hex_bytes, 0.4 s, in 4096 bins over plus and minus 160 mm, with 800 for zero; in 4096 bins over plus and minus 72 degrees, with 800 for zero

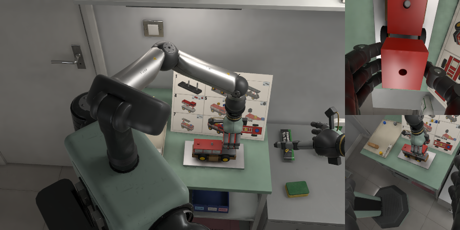R 337 931 679, -51 61 60, 85 24 47, 126, tips 0 -75 145, 23 74 147, 0 74 147, -23 74 147. L 199 1316 961, 0 100 -1, 9 1 100, 47, tips 0 33 145, 23 -31 147, 0 -31 146, -23 -31 147. Base. Camera 1443, -2 77 64, 100 3 0

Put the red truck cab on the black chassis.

8008008008008008000008008008008008008008008008008008008007FF80A9977F57FE7FFBFA800800800800800800800800800800800800800800800
